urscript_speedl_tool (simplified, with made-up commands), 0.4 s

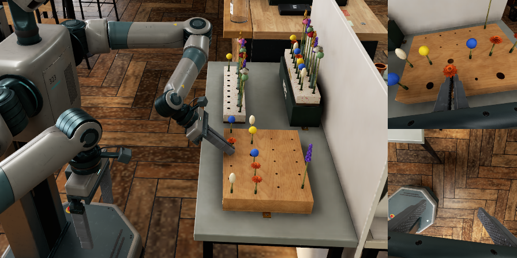R -231 739 671, 0 100 0, -17 0 -99, 128. L 108 861 1081, 74 67 -5, -7 0 -100, 6. Base. Camera 926, -1 58 81, 100 1 0

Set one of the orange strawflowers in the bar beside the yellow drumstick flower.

right: speedl(in_tool([0.000, 0.000, 0.000, 0.00, 0.00, 0.00]), a=5)
right: rq_move(0)
left: speedl(in_tool([0.144, -0.028, -0.129, 0.00, 0.00, 0.00]), a=5)
left: rq_move(241)
set_base([0.000, 0.000, 0.000])
